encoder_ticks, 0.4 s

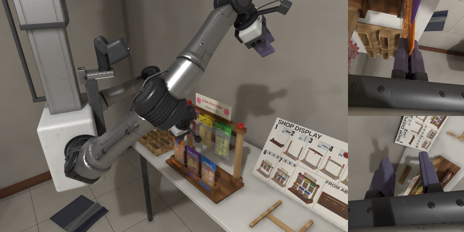R joints 140 34 -101 56 -82 86 65, 611 -330 660, 71 0 -71, -49 -72 -49, 38. L joints 106 11 -107 100 107 -94 12, 448 24 176, -8 34 -94, -96 -29 -3, 2. Torso joints 187. Camera 120 -941 801, 27 86 -44, 94 -32 -4
3643,2436,903,2686,1113,3029,2787,38,3256,2172,829,3183,3260,974,2180,2,187

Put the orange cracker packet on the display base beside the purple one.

3643,2436,903,2686,1113,3029,2787,38,3245,2171,823,3182,3249,982,2181,0,187
